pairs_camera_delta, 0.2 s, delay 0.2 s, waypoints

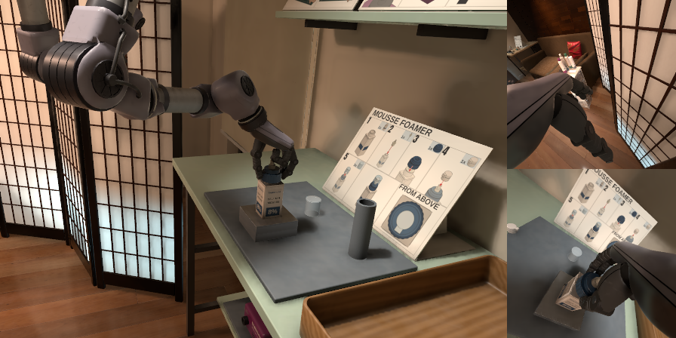R 42 9 924, -7 93 37, 95 -5 31, 40, tips 14 19 124, 23 73 125, 5 74 125, -12 43 56, -28 40 50. L -496 -382 1345, 7 76 64, 94 18 -30, 96, tips 15 12 123, 26 -105 124, 5 -106 125, -16 -106 122, -40 -102 103. Base. Camera 495, 6 -93 -36

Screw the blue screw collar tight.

R: position x=+0 y=+0 z=+0 rotation rx=-2.0 ry=+20.1 rz=+7.3 grip=-16 thumb thumb_x=+7 thumb_y=+35 thumb_z=-12 index index_x=-2 index_y=-18 index_z=-4 middle middle_x=+0 middle_y=-18 middle_z=-6 ring ring_x=+0 ring_y=+0 ring_z=+0 little little_x=+0 little_y=+0 little_z=+0 | L: position x=+0 y=+0 z=-1 rotation rx=-0.1 ry=+0.0 rz=+0.0 | base forward=+0 left=+0 turn_left=+0.0
